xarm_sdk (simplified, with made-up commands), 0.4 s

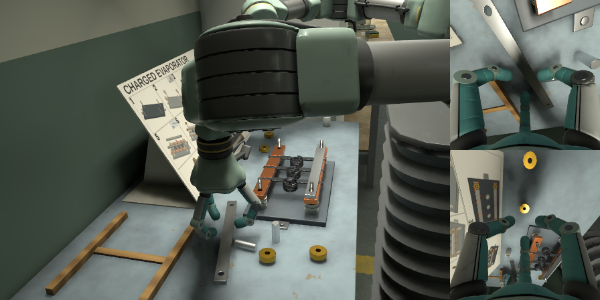R 499 -233 965, 0 0 -100, -95 32 0, 40, tips 0 -28 147, 25 14 147, -24 14 147. L 492 163 874, 0 0 -100, -98 -21 0, 44, tips 0 30 132, 26 -15 133, -26 -15 132. Base. Camera 272 738 1289, 31 -87 -39, -95 -30 -8
right.set_servo_cartesian([498.9, -232.6, 964.8, -180.0, 0.0, -108.7])
right.set_gripper_position(239)
right.move_thumb(0.0, -27.9, 146.8)
right.move_index(24.7, 14.2, 146.6)
right.move_middle(-24.0, 13.7, 146.5)
left.set_servo_cartesian([491.5, 162.6, 873.6, -179.9, -0.2, -77.9])
left.set_gripper_position(263)
left.move_thumb(0.0, 29.8, 132.3)
left.move_index(26.0, -15.2, 132.6)
left.move_middle(-26.0, -15.0, 132.3)
base.move(0.0, 0.0, 0.0)

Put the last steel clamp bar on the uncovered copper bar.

right.set_servo_cartesian([498.6, -232.6, 965.0, -180.0, -0.1, -108.7])
right.move_thumb(0.0, -27.3, 146.4)
right.move_index(24.9, 14.3, 146.4)
right.move_middle(-24.4, 13.8, 146.6)
left.set_servo_cartesian([491.1, 162.3, 860.4, -179.8, -0.3, -77.9])
left.set_gripper_position(262)
left.move_thumb(0.0, 30.5, 132.7)
left.move_index(25.9, -15.5, 132.2)
left.move_middle(-26.2, -15.2, 132.4)
base.move(0.1, 0.0, 0.0)
